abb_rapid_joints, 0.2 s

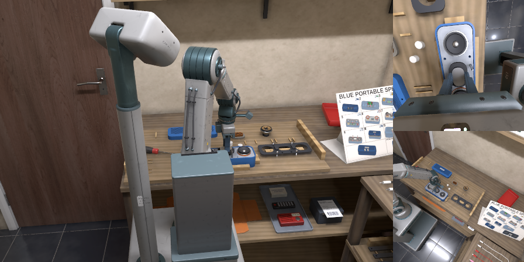R joints 26 7 0 126 0 47 -114, 388 -159 100, 0 0 -100, -100 2 0, 27. Torso joints 412. Base. Camera -734 58 820, 87 -7 -49, -10 -99 -2
MoveAbsJ [25.5,6.7,-0.3,126.4,-0.1,46.5,-114.4], vmax, fine, tool0;
g_MoveTo 26.8;
Set_torso [412.1];
Set_base [0.0,0.0,0.0];

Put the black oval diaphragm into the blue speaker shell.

MoveAbsJ [25.5,7.7,-0.3,127.2,-0.1,44.8,-114.3], vmax, fine, tool0;
g_MoveTo 0.8;
